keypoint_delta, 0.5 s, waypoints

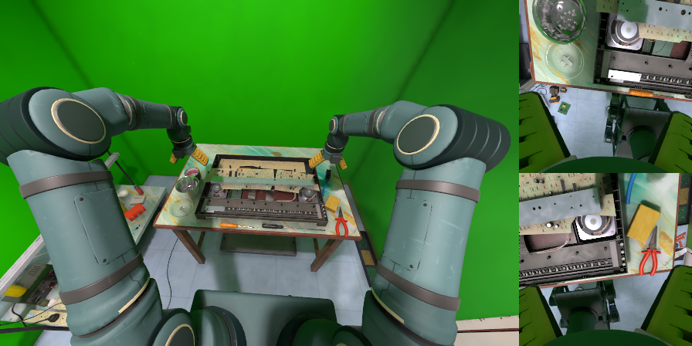R 279 506 518, 0 100 0, 100 0 -6, 87. L -276 474 511, 0 100 0, 100 0 -9, 86. Camera 777, 0 72 69, 100 0 0

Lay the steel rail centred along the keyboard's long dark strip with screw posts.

R500500500 L561521524487497465519502524
